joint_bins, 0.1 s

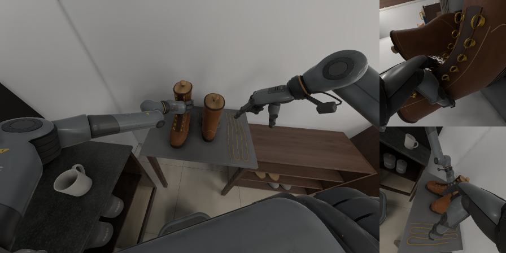R joints -37 75 49 122 -70 74 144, 363 -322 307, 2 0 -100, 68 73 1, 71, tips 17 -13 122, 29 105 123, 6 44 75, -13 40 67. L joints 78 32 -96 82 79 7 -67, 682 -132 152, 81 -41 -42, 46 89 1, 82, tips 17 3 124, 28 -95 125, 6 -96 125, -17 -96 121. Torso joints 636. Base. Camera 125 -21 632, 62 -17 -76, -27 -96 0

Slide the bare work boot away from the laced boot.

128 128 128 128 128 128 128 188 128 128 128 128 128 128 128 128 128 128 128 128 128 128 128 128 128 128 128 172 128 131 128 129 120 128 128 131 128 127 121 128 128 128 128 128
